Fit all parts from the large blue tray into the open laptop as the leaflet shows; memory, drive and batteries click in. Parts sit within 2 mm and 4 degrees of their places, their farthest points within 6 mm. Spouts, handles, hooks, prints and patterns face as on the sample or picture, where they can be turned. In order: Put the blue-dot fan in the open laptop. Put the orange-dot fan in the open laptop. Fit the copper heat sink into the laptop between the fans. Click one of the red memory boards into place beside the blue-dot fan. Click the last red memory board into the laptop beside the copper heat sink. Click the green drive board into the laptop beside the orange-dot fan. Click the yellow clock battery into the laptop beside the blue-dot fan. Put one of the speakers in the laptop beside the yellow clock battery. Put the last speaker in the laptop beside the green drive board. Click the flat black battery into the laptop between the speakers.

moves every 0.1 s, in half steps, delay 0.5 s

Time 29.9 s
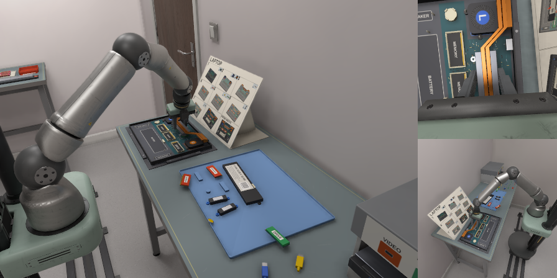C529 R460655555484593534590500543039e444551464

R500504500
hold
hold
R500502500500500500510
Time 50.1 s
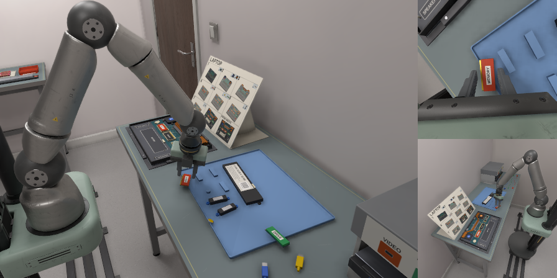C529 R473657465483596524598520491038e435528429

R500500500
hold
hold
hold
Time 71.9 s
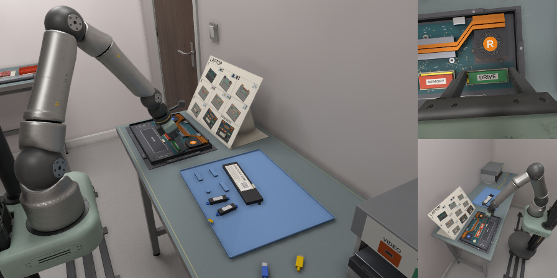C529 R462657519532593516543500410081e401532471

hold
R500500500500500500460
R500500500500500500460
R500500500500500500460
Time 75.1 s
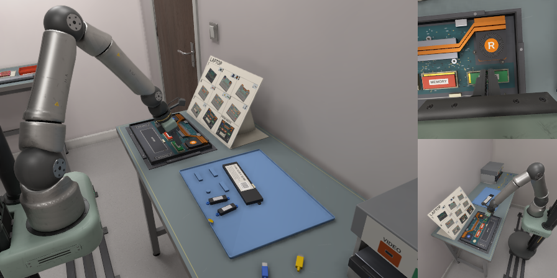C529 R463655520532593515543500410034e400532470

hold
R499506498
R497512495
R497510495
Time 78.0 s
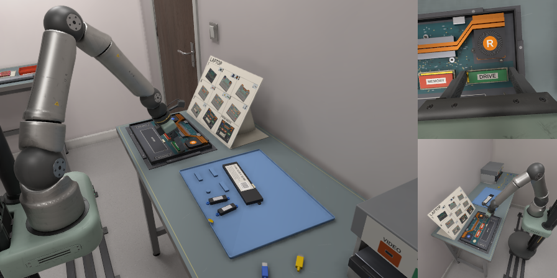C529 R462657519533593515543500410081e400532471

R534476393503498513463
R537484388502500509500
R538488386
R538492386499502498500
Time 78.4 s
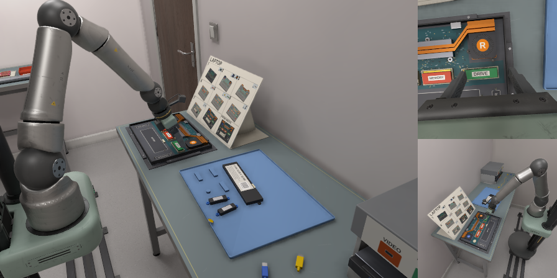C529 R465648510530594516543502410069e402526460

R541498382495502497500
R538500384493502496500
R538502384490504498500
R538504384489504503500
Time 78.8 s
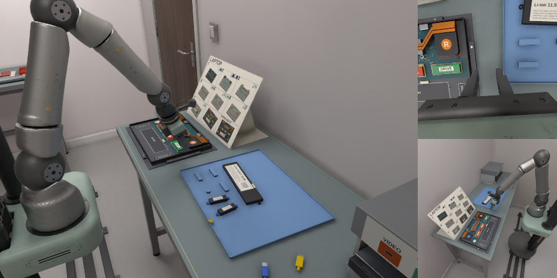C529 R472644485525595518543506410032e409519441

R540508386485504513500
R540512384480502530500
R538516386479502546500e583534516
R537522390480502551500
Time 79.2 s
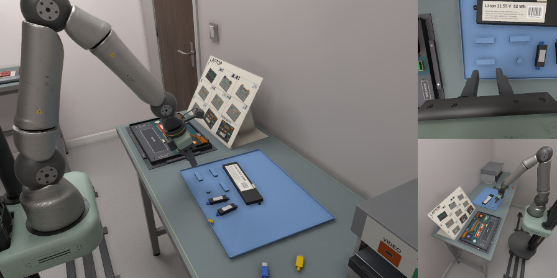C529 R481643459527595513541501409032e411518431

R534526401483502545500
R527534424489502530500
R516538452495500513500
R505524479497500503500
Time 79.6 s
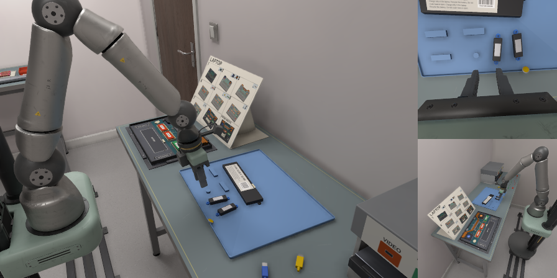C529 R488645436511599502540498409032e418519428

R501508494
hold
hold
R500516500
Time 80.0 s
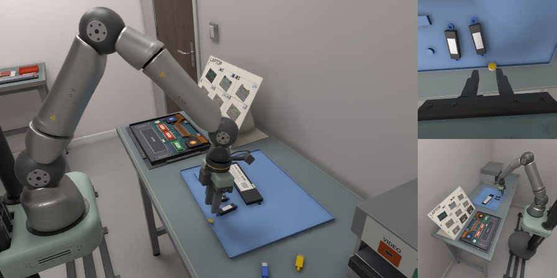C529 R494653416481598492540500408032e441532430

R500532500500502498500
R500532500
R500520502
R500510502
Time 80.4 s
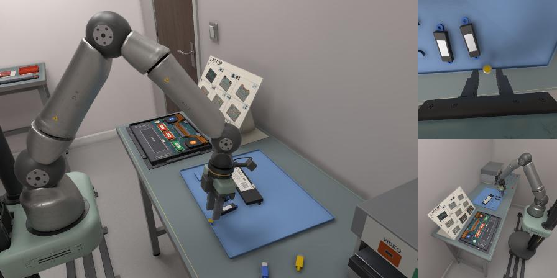C529 R494654415481598492540500408032e442533430

hold
hold
R500500500500500500468
hold
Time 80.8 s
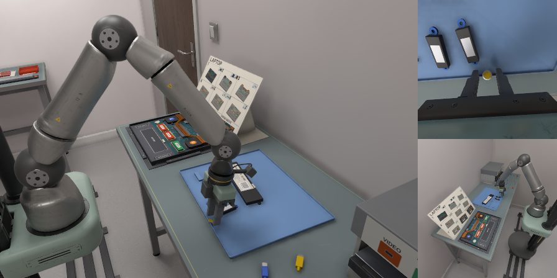C529 R494660415482598492539500408032e445535431

hold
hold
hold
hold
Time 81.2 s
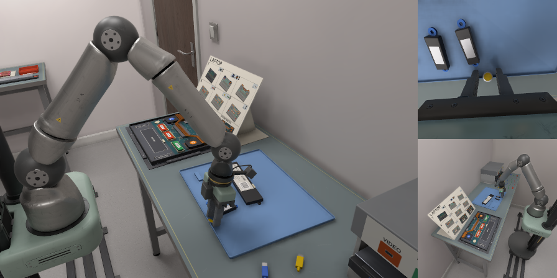C529 R494660415482598492539500408029e446535431

R499480504
R495460511
R485446537500498500500
R473444568502494499500
R461450592503488497500
R456458605503482495500
R455468610504476493500
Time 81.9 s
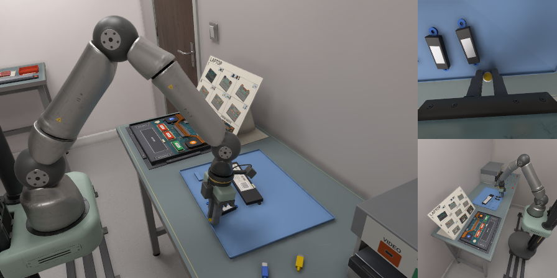C529 R494659415482598492539500408018e444535431

R454476612506470491500
R454482612509464490500
R454484614511460490500
R454486614511460490500
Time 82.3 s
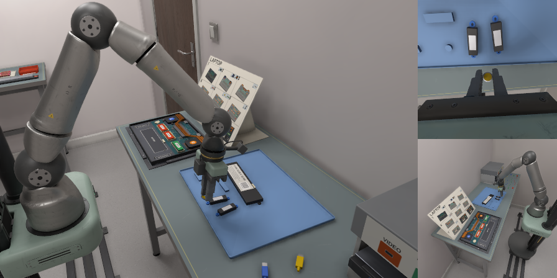C529 R489647429484598492543500410018e432527433

R454490614513460491500
R452494614514458491500
R454494614514458493500
R454496614514460493500
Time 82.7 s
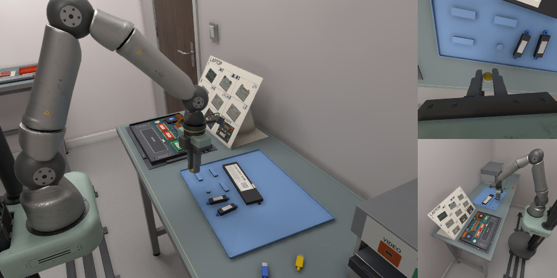C529 R478641457494600494566500425018e418521437

R454500614514460493500
R454500614515460496500
R453502616517460498500
R451504616516460500500
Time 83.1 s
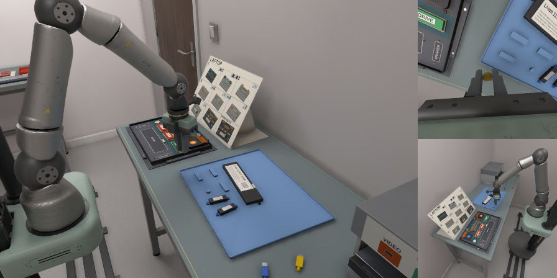C529 R468638483502600503586500449018e413520440

R454506614516460500500e514522545
R454508612516460500500e517526547
R454512614516460500500
R456514615516462502500
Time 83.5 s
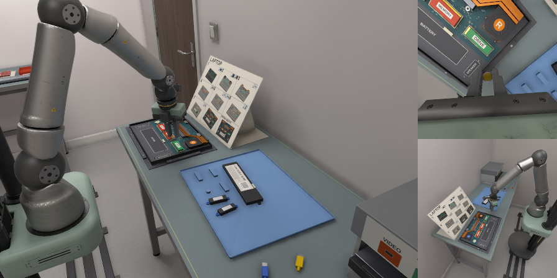C529 R459638506504599513597499475018e413522445

R454518614514462503500
R454522612512468503500
R457528611509476504500
R459536603507482504500
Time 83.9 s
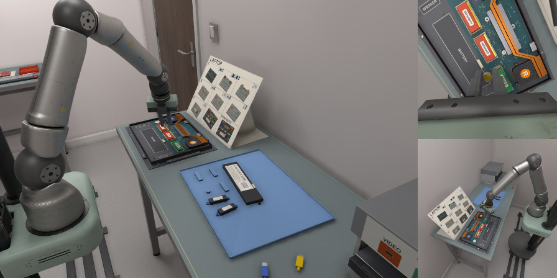C529 R448640535497596527600500510018e418529457

R464544588506490501500
R475546560504496501500
R488542532
R499526512500500500500
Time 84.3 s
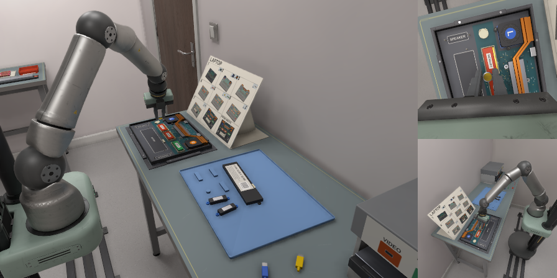C529 R439643558489594533594500534018e424537467

hold
hold
hold
hold
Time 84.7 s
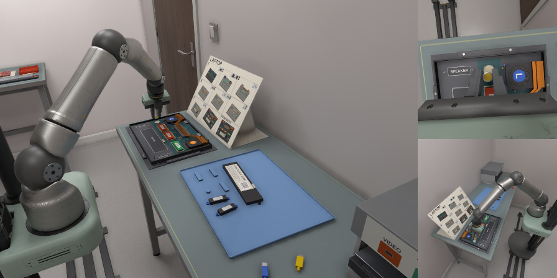C529 R431652577483592535590500543018e425551481

hold
hold
R500500498
hold
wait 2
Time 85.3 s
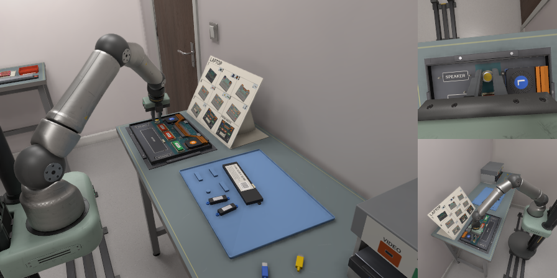C529 R431656579483592535590500543018e426554483

R500504500
R500510502
R500512502
R500510500
R500506500
hold
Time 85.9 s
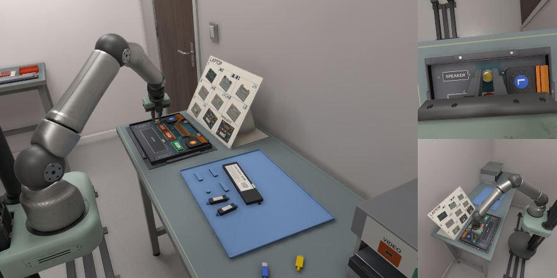C529 R431656578483592535590500543018e426554483

hold
R500512500
R500516502
hold
hold
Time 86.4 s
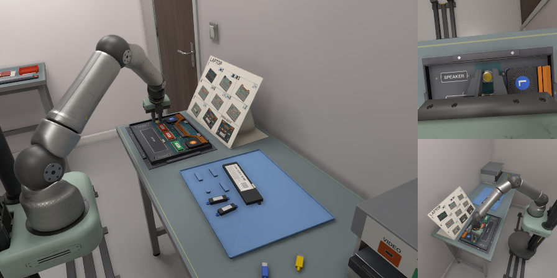C529 R431657579484592535590500543018e426555483

R500510502
R500504500
R500500500
R500498500
hold
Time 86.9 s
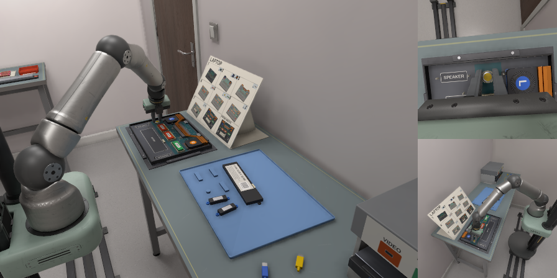C529 R431658579484592535590500543018e426555483

hold
hold
R500498500500500500510
R500500500500500500508
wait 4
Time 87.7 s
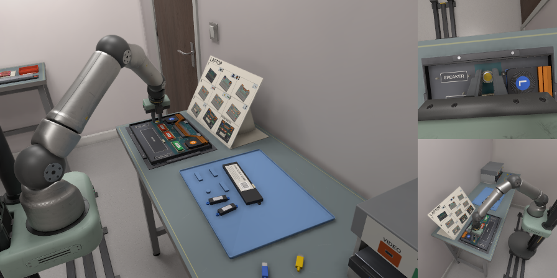C529 R431658579484592535590500543018e426555483

hold
R503480495
R508460485
R521452458500504498500
R536454426498508493505
R550460405495518488500
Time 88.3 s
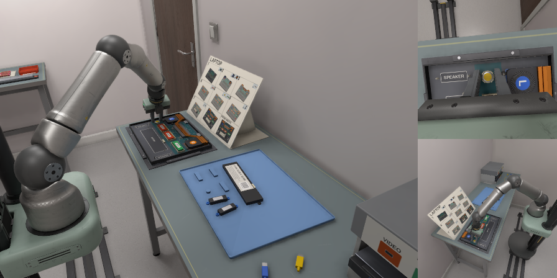C529 R431658579484592535590500543026e426555483

R554470394494528484500
R556480388494538484500
R556484386496546485500
R558488387497550489500
